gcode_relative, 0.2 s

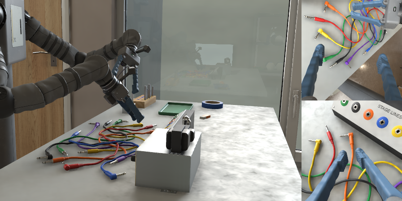R 578 -224 75, 59 30 -75, 45 -89 0, 19. L 538 -29 177, -16 -69 -71, -70 -42 57, 120. Camera 477 -1558 388, 11 98 -18, 99 -11 2

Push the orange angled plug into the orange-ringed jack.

T1 G91 G1 X16.7 Y6.7 Z-13.7 A0.0 B0.1 C-1.0 S18.7
T2 G91 G1 X0.0 Y0.0 Z0.0 A0.0 B0.0 C0.0 S80.5
